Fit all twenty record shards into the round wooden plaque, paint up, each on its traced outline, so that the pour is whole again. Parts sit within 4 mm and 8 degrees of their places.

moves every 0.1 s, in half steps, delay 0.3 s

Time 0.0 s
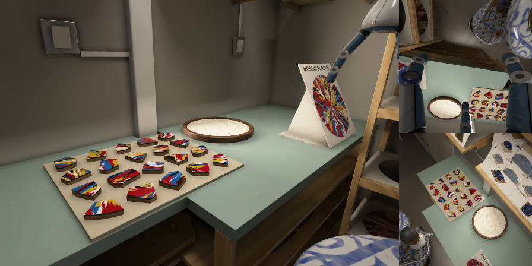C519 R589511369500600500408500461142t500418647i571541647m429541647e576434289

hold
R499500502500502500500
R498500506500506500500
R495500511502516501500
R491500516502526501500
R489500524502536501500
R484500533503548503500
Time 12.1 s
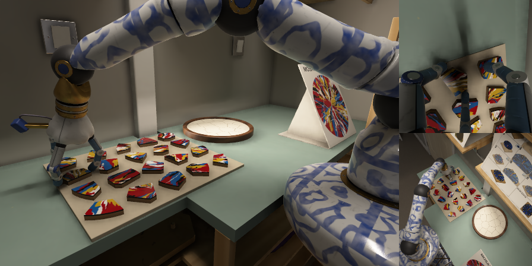C519 R424566373473595515503485599078t500452647i541524647m459523647e518481357

Rt500513500i490494500m511494500
Rt500505500i497498500m504498500
Rt500503498i498499499m504496498
Rt500504498i496498499m506494498
Rm506494498
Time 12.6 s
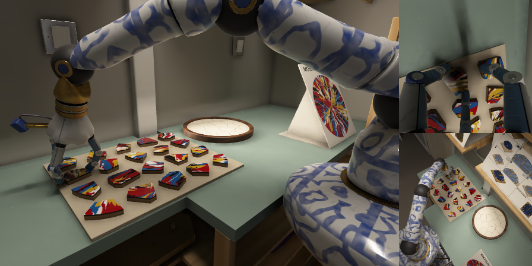C519 R424566373473595515503485599062t500461648i532519647m465521648e518481357

Rt500508499i494497499m508493498
hold
R502498501
R502484501m506491498
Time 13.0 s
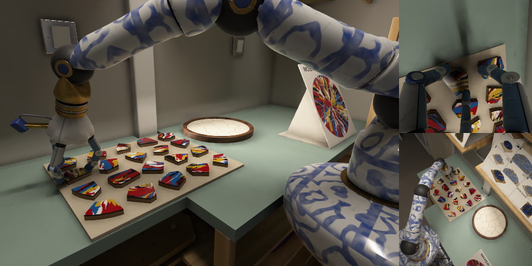C519 R424566373473595515503485599059t500461647i529517646m466521647e518481357

R502470501
R507470508
R515476519500502500500
R531476539500506500500
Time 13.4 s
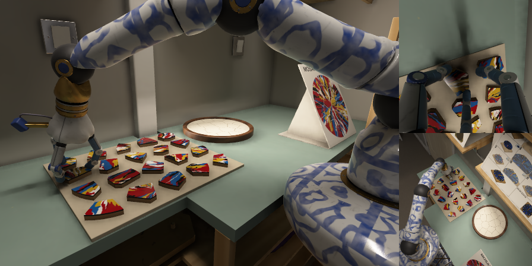C519 R424564373472595515503485599056t500462647i526515645m467522647e519479357

R549476557501510498500
R564480578501512498500
R572488590498514499500e543452540
R575494592498516499500e543460543
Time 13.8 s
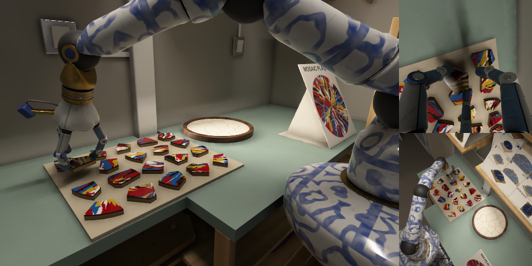C519 R429558379473595516506485599056t500462647i526515645m467522647e524472360

R576498595501516498500
R574500594501514498500m506490498
R575500592501514498500
R575500592501516498500
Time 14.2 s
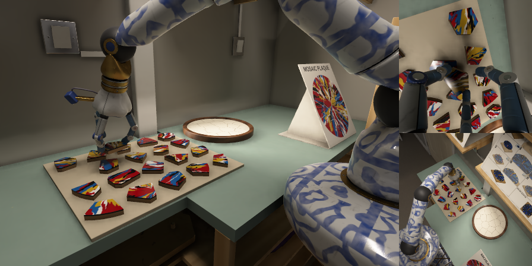C519 R445556399475595519517485597056t500462647i526515645m467522647e534462368

R575500592498516499500
R574498594498514499500
R576498595501514498500
R576500592501516498500
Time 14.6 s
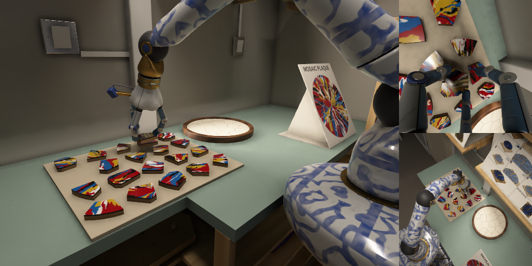C519 R461556420477595522528484595056t500462647i526515645m466521647e541458376

R576500592501516498500
R576500595501514498500
R574500594500514500500
R574500594500516500500
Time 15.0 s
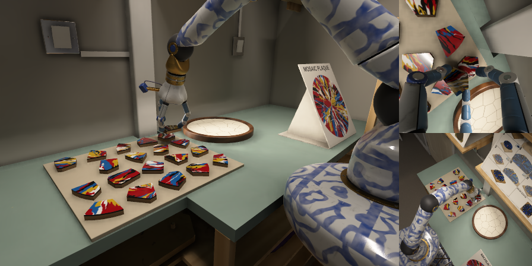C519 R478556441480595525538484591056t500462647i526515645m466521647e548456384

R574498594501516498500
R575500592501514498500e529514547
R573502593502514501500
R571502589502514501500
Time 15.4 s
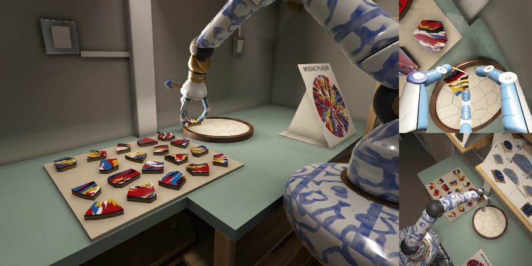C519 R495556463484595527549484586056t500462647i526515645m466521647e553458393

R564506578501512498500
R548508562501510498500
R533508543502508501500
R519504522
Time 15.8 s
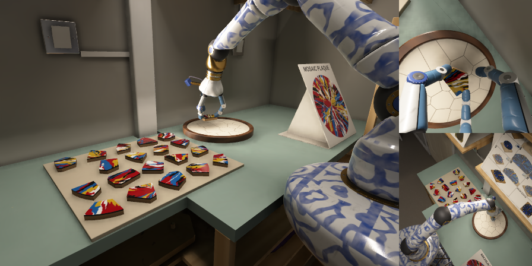C519 R511557483487595528557484580056t500462647i526515645m466521647e559464404

hold
hold
hold
R498508499498500499500m505490498
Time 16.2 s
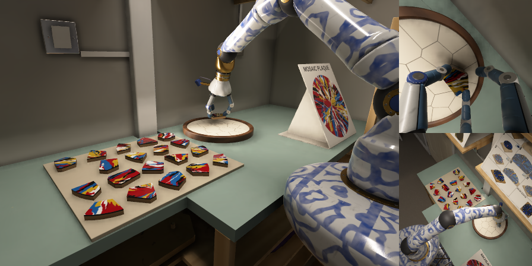C519 R517558491488595529561484578056t500462647i526515645m466521647e561466407

R500516497496502499500
R500520500
R500520500
R500518500
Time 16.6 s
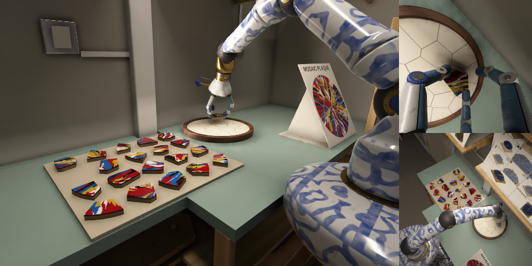C519 R517559491488595529561484578056t500461647i526515645m466521647e560467407

R500512500
R501506498
hold
R500502500
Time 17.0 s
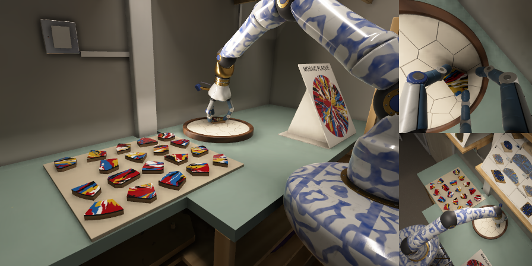C519 R517564491488595528562485577056t500462647i526515645m465520647e559469408

hold
R500502500498500499500t500505499m505494499
Rt500502500m502498500
Rt500499500i501500500m499500500
Rt500498500i501501500m499500500
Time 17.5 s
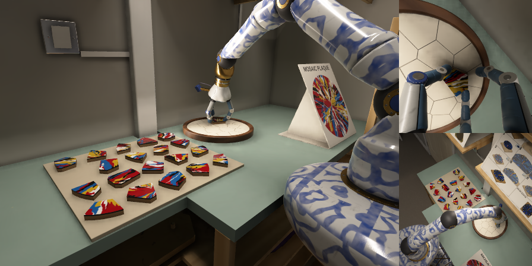C519 R517564491489596527562485577056t500462647i526515645m465520647e559469409

Rt500498500i502501500m498500500
Rt500498500i503502500m498501500
Rt500494500i507504501m495502500
Rt500493500i511506501m494503500
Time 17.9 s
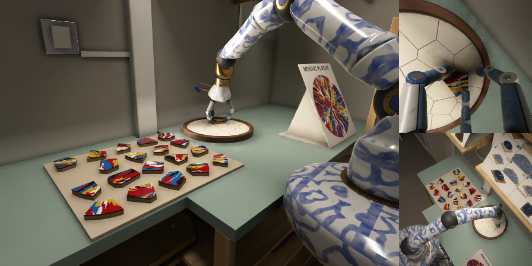C519 R517564491489596527562485577060t500460647i527516645m464522647e559469409

Rt500493499m496502500
Ri507503501m497501500
R500498500
R500486500t500502500i502501500
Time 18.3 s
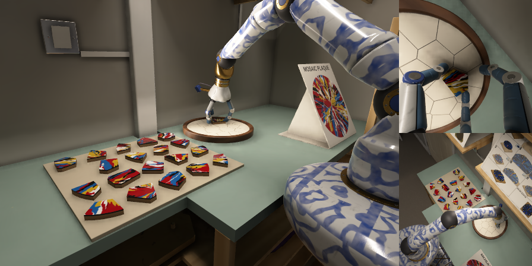C519 R517564491489596527562485577074t500453647i536521646m459524647e559469409

R500472500
R500478500m502499500
hold
Rt500501500
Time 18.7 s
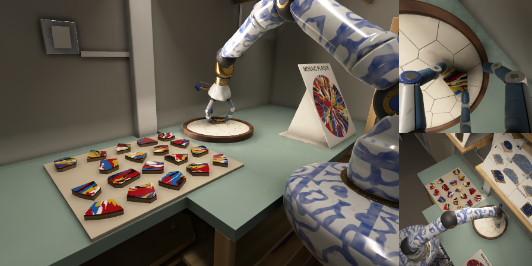C519 R517561491489596527562485577078t500453646i539522647m458524647e560468408

hold
R498498496t500503500i498499500m502499500
R489490479497504500500t500505500i496498500m504498500
R477480457494510501500i496498500m504498500
R461478433492514501500t500505500i496498500m504497500
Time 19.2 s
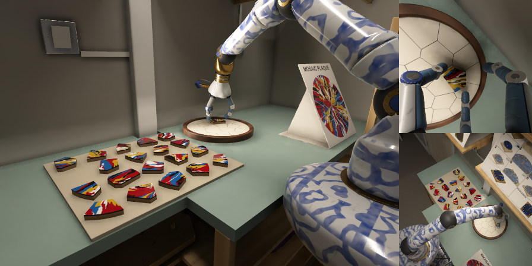C519 R517560491489596527562485577076t500454646i539523646m460523647e560467408

R448484413489518502500t500502500m502499500
R441490402487522500500t500505500i493496499m507496499
R440496397487522500500t500501500i499499500m502499500
R439498396486522499500t500505499i495497499m506497499
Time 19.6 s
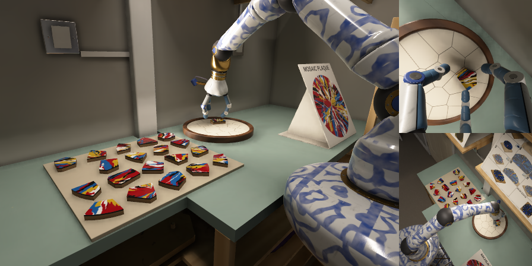C519 R510556479490597523568489573066t500460646i535521647m464521647e556462400

R439500396487524498500t500499500i502501500m499501500
R440500397487522498500
R439500396487522498500i503502501e475498463
R439500396487524498500
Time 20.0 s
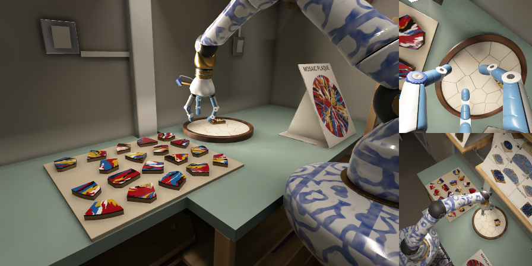C519 R497556456493599516580496560057t500463646i531518646m468518646e548459388

R439504398487522498500
R443514404490520497500
R448522413490520497500
R461530433491516498500
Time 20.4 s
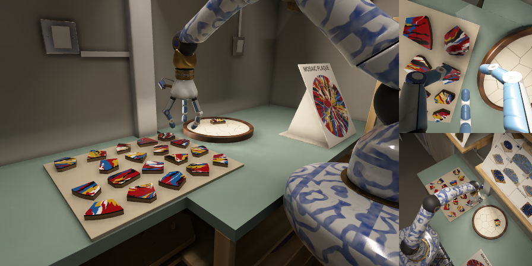C519 R483556432497600507589499545062t500462646i534520647m467520646e542459380

R473532452494510498500
R487520478
R495506494499502502500
hold
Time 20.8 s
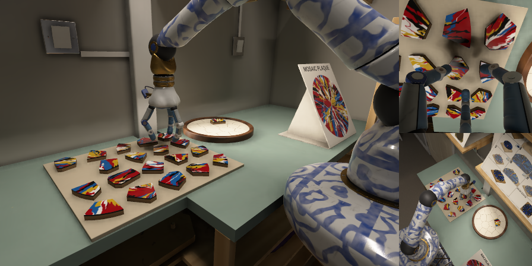C519 R473561414500600501594500533062t500461646i534520647m466520646e535463375

hold
hold
R500510503
R500520503
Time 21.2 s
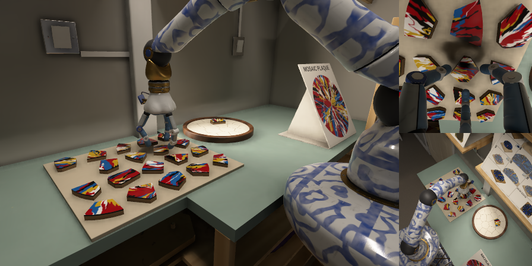C519 R472563412500600500595500531062t500461646i534520647m466520646e535463375

R499520502
R500514500
R500508500
hold
